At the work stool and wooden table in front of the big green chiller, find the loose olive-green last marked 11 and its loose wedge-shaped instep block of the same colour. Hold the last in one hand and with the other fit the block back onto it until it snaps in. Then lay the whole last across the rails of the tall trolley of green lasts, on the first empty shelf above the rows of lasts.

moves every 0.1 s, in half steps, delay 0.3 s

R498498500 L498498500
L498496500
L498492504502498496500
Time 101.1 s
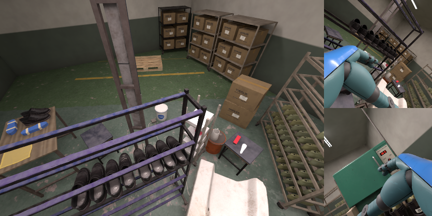C543 R446773023554497584576459450096t515488623i521606624m504606625e341824000 L421728124591511540540500408096t515512623i521394624m504394625e375803102

L495484509505496491500
L494476513510492485500
L492468517514490482500
L491460521519490476500
L487452521524490471500e479508526
L486444516530490468500e474508527
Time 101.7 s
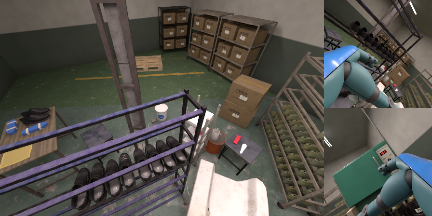C543 R446773023554497584576459450096t515488623i521606624m504606625e341824000 L421724127590501544544502410096t515512623i521394624m504394625e373803104

L487438510536492466500e469506534
L488436500541498465500e465504540
L489436489547504466500e462504544
L493440475552508468500e458504545
L501448460558514473500e454500549
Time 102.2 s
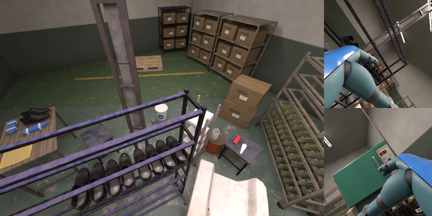C543 R446773023554497584576459450096t515488623i521606624m504606625e341824000 L418709131582465546552512416096t515512623i521394624m504394625e366804113

L511458445561522479500e452498548
L521474432564530488500e449494550
L532496425564536500500e447492550
L542522421563542512500e443488549
L550548420561544526500e444484547
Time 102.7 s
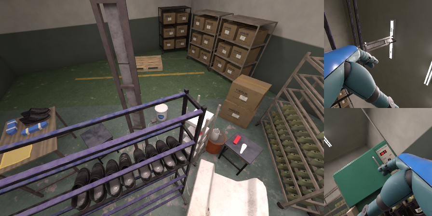C543 R446773023553497584576459450096t515488623i521606624m504606625e341824000 L419695120573432508547541422096t515512623i521394624m504394625e355804125

L556574426556544537500e444480547
L556596440550542549500e446478546
L556620455545540562500e444474543
L550636472537534571500e447470540
L539644491531524574500e451468536
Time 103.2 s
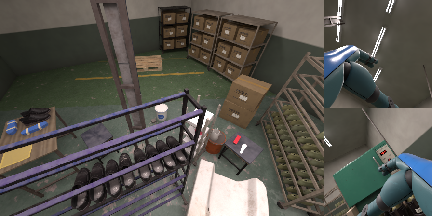C543 R446774023554497584576459450096t515488623i521606624m504606625e341824000 L432708098575459447507583445096t515512623i521394624m504394625e340800138

L529652512525516578500e453466534
L517652528520508579500e456466531
L505646543516500579500e460466527
L494632552513492574500e467466524
L485622559511488570500e471468523
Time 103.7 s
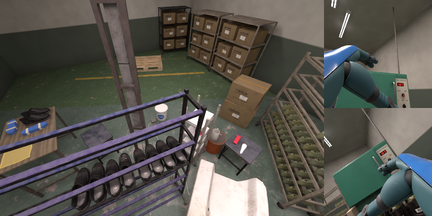C543 R446774023554497584576459450096t515488623i521606624m504606625e341824000 L443749094563526426440576475096t515512623i521394624m504394625e327792147

L476606562508484562500e473470519
L472590561507480555500e476472515
L471574555508480547500e482474514
L471560551507482539500e487478510
L475544541506484531500e489482509
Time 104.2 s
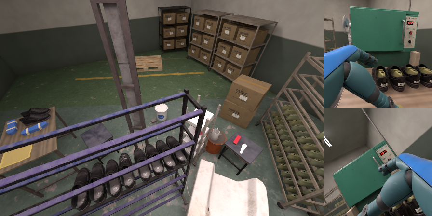C543 R446773023553497584576459450096t515488623i521606624m504606625e341824000 L438786111537567436407524471096t515512623i521394624m504394625e319784152

L480530530505488523500e493486507
L486518516502492514500
L491506507
hold
L498496498
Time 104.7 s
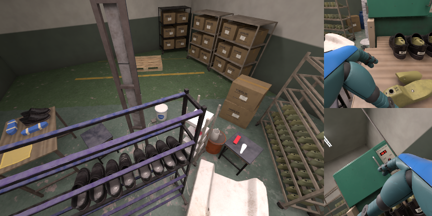C543 R446774023554497584576459450096t515488623i521606624m504606625e341824000 L432799122526578443408501460096t515512623i521394624m504394625e316780154

L500496498
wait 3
L499494496
hold
L498494498502500500500
hold
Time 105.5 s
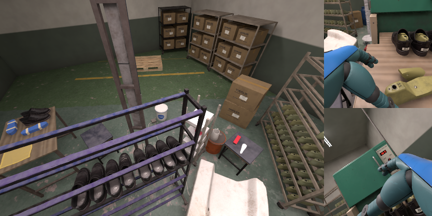C543 R446773023554497584576459450096t515488623i521606624m504606625e341824000 L431799122525578443409500459096t515512623i521394624m504394625e316780154

hold
R503500508496496501500t500504501i500496501m500495500 L499500496t500496501i500504501m500505500
R508506519489492505500t500512501i500488501m500488500 Lt500489501i500512501m500512500
R512512532481488508500i500486501m500488500 L499502496t500492501i500507501m500512500
R517516540474486511500t500512500i500489500m500488500 L500502496t500495500i500504500m500505500
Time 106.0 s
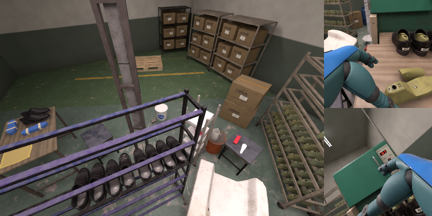C543 R446774024553498585577459451096t515489623i521604625m504605625e342824000 L431799122525579444409500459096t515511623i521396625m504395625e316779154

R518518547472484513500t500505501i500499500m500498500 L501504494t500497500i500502500
R520520549470482512500t501519500i500490500m500493500 L501504494t500487501i500509501m500503500
R522520551470482512500t500506500i500497500m500498500 L501506494t500496500i500501500m500502500
R520520551470482512500t501518499i500489500m500493500e606438471 L501506494t500489501i500506501m500505500
R520520553470482512500t499493500i500502500m500499500 L501506494t500505499i500497499m500499500
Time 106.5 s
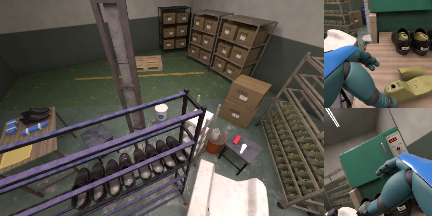C543 R450780035540522589586458472068t515507625i521589626m504591625e365816000 L432801121525579444409500459077t515498625i521407626m504406625e316780154

R522520551470482512500 L501508494i500498499
R522520551470482514500 L501510494m500498500
R520520553470482514500t500496499 L501510492t500503500
R520520553468482512500 L501510492
R520518553468482512500 L501510492
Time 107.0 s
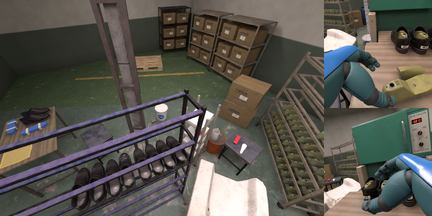C543 R456787050521550584593464497064t515507625i521586626m504587625e391800000 L432804120525579444409500459077t515499624i521407625m504407625e317782153

R522518553470482512500 L499508494
R521520555470482512500 L499508494
R519522555470482512500e559432558 L501508494
R519522555470482512500 L501506494
R521522555472482513500 L501504494
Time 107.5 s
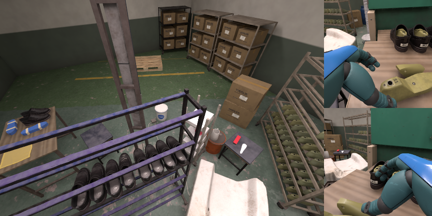C543 R461794064501573568595478521066t515506624i521587626m504587625e411782000 L433807118525579444409500459078t515500625i521407625m504407625e317784152

R517524555472484513500 L501504494
R510542552477486509500 L500502496
R502560547483490506500 L499502496
R496558530492496503500 L499500496
R494540515 L499500496
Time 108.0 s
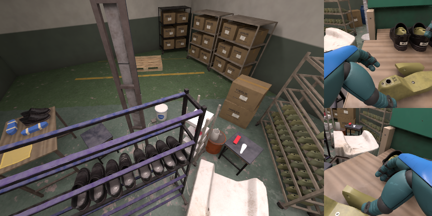C543 R465806080482588545591498541066t515506624i521587626m504587625e421769000 L433809117525579444409500459078t515500625i521407625m504407625e318785151

R495520505
R498504500
hold
hold
hold
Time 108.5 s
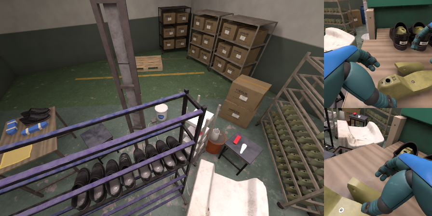C543 R465814083481588543591500541066t515506624i521587626m504587625e420772000 L433810117525579444409500459078t515500625i521407625m504407625e318786151

hold
R499494496
hold
R498494498
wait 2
R500504502t500504500i500498500m500496500 L505510495t500497500i500504500m500504500
R501512508i500497500 L511526491t500496500i500506500m500505500
R504524515t500502500i500501500m500499500 L518544486500502500500t500496500i500506500m500505500
R506530519t501507500i500497500m500498500 L522556483t500496500i500505500m500505500
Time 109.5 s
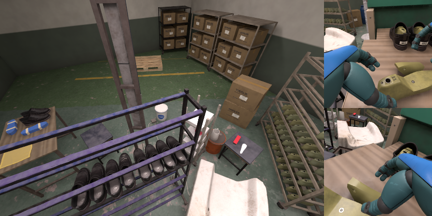C543 R465813083481588543591500541066t515506624i521587626m504587625e420772000 L433810117525579444409500459078t515500625i521407625m504407625e318786151

R508532519t500501500i500498500m500499500 L521556476t500496500m500504500
R506528519t500505500m500497500e494504530 L516548472500500500500t500496500
R504522515t500498500m500501500e497500526 L512536471i500503500
R503514510m500501500 L509524477t500491500i500507500m500504500
R500506504m500501500 L503512488t500497500i500502500m500501500
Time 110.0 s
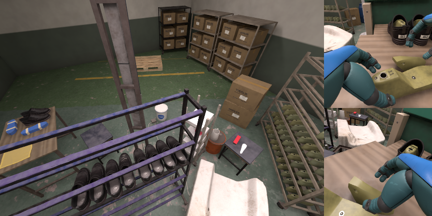C543 R466821088481588543591500541056t515512624i521583626m504583625e418775000 L438823113524579444408500460064t515494625i521415625m504415625e322794146

Lt500501500i500497500
L496498498m500499500
Lt500502500
Lt500495500i500505500m500505500
Lt500495500
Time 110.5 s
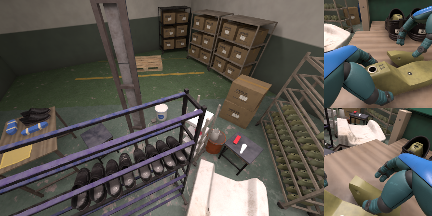C543 R467824090481588543591500541058t515511624i521583626m504583625e418775000 L440828109525579443408500460058t515490625i521417625m504416625e324797143

Lt500495500i500505500m499500500
Lt500496500i500505500m500498500
Lt500496500i500505500
Lt500501500i500501500m500501500
Lt501486498i500509499m500506499
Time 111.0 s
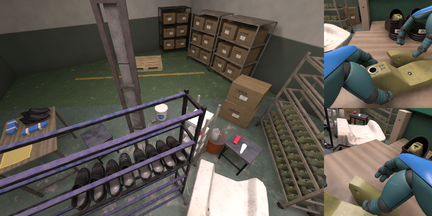C543 R467824090481588543591500541058t515511624i521583626m504583625e418775000 L440828109525579443408500460051t515486625i521421625m504418626e324797143

Lt502471493i499518496m500511498
R498498500 L498496498t503460487i499526493m500513497
R498508504 L489496495
R495520509 L479496489t503461486i500528492m501515496
R490526513 L471496486
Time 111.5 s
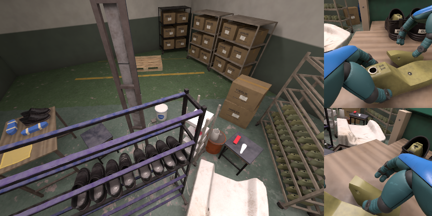C543 R467824090481588543591500541058t515511624i521583626m504583625e418775000 L440828109525579443408500460045t515482624i521423625m504421625e324797143

R490528515 L470496484
R492526513 L471496486
R493522511 L477496489
R496512503 L485494492
hold
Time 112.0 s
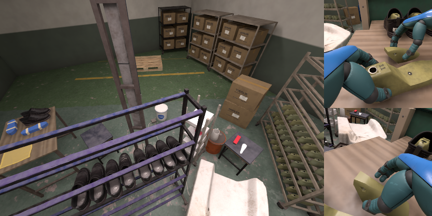C543 R466831093481588543591500541058t515511624i521583626m504583625e416778000 L434828106525579444409500460045t516481624i522423625m505421625e318797143

R498496498
hold
Rt500505500i500496500m500495500
hold
Rt500505500i500496500m500500499
Rt500504500i500494500m500502500 L498496498
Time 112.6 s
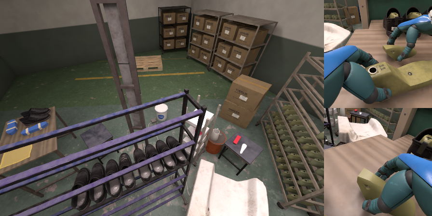C543 R465833094481588543591500541057t515511624i521583626m504583625e415779000 L432828105524579443408499460045t515481624i522423625m505421625e316797143

Rt500504500
Rt500504500i500494499 Lt505461486i498528492
Rt500504500i500493500
Rt500499500i500498500
Rt500510498i500493498m500496499
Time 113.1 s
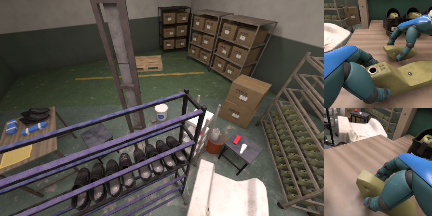C543 R465833094481588543591500541046t515518624i521575626m504582625e415779000 L432828106524579443408500460045t515481624i522423625m505421625e316797143

Rt502522495i499486496m500492498
Rt503530492i499481495m500490498
hold
Rt503529492i500479495m500492499
Ri500478494
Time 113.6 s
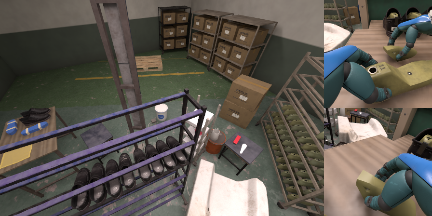C543 R465833094481588543591500541039t515521624i521573625m504578624e415779000 L432828105524579443408500460045t516482624i521423625m504421625e316797143

Ri499478494
Rm500492498
hold
hold
R498500498
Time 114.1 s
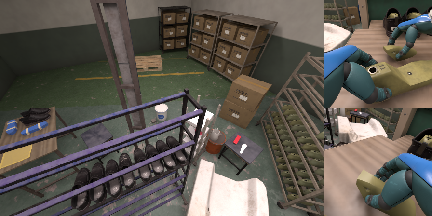C543 R465833094481588543591500541038t515521624i521572625m504577625e415779000 L432828105524579443408500460045t516482624i521423625m504421625e316797143

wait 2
R498486498
R498470498
R496452500502500500500
R488442497
R475440491504500502500
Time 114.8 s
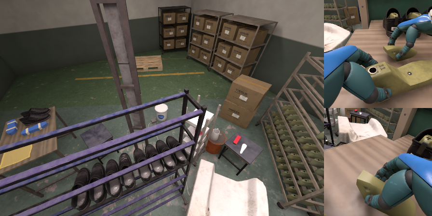C543 R465832094481588542591500541038t515521624i521572625m504577625e415778000 L432828105524579443408500460045t516482624i521423625m504421625e316797143

R463446487506502503500e510490465
R465460490508502503500
R473472493
R485486494
hold
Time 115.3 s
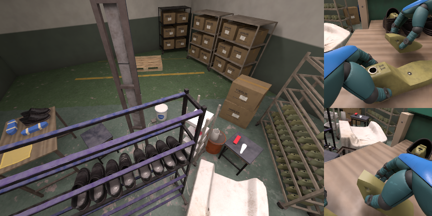C543 R460819093480587546592500540038t515521624i521572625m504577625e418776000 L432828105524579443408500460045t516482624i521423625m504421625e316797143

R500496498
Lt503461486
R494496497
R477496493500502498500
R457498489497502494500
